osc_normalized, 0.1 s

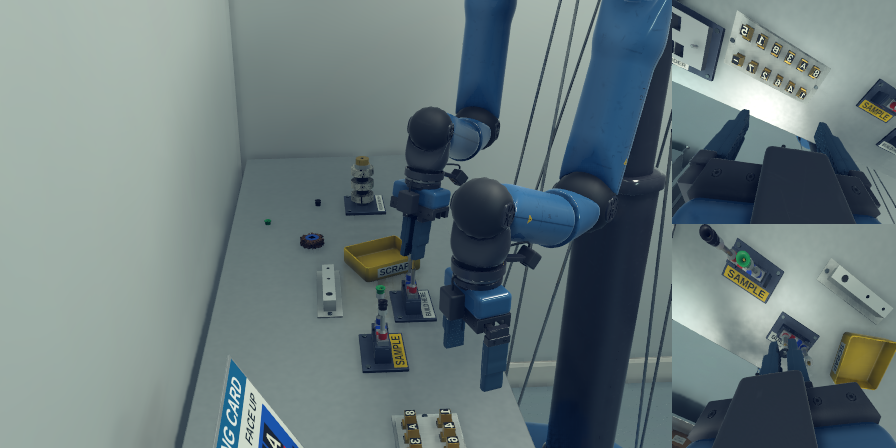R 377 70 134, 16 7 -98, 45 -90 0, 13. L 451 420 149, 0 0 -100, 0 -100 0, 94. Base. Camera 886 1144 735, -29 -86 -42, -94 33 -2

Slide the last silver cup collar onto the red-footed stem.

[-0.006, -0.002, -0.033, 0.000, 0.000, 0.000, 1.00, 0.000, 0.000, 0.000, 0.000, 0.000, 0.000, -1.00, 0.000, 0.000, 0.000]
